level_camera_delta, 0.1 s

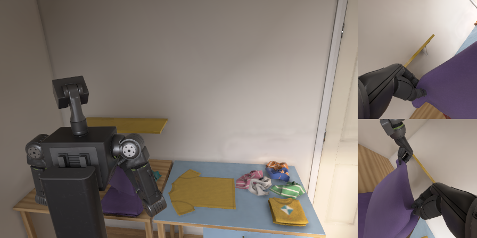R -359 803 1346, 3 92 39, -27 -37 89, 0, tips 8 36 104, 17 44 106, 4 50 105, -10 41 101, -23 40 92. L -538 805 1498, 19 86 46, -45 50 -74, 2, tips 17 -30 106, 16 -47 107, 2 -41 107, -10 -38 102, -24 -40 92. Base. Camera 1906, -2 36 93, 100 5 0

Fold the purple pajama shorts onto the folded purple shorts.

R515499520501493499500t506515494i500487495m500495498l500500500 L505498508501493500498t498480493i500512496m502508496r500500500l500500500 B500500500
